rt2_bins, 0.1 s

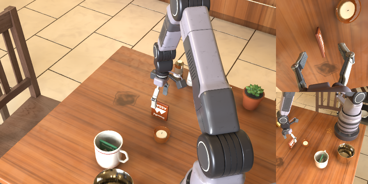R 449 -18 91, -1 0 -100, -69 72 1, 69. Camera -449 335 972, 72 -22 -66, -26 -96 4

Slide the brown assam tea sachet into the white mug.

0 128 127 126 128 128 127 166
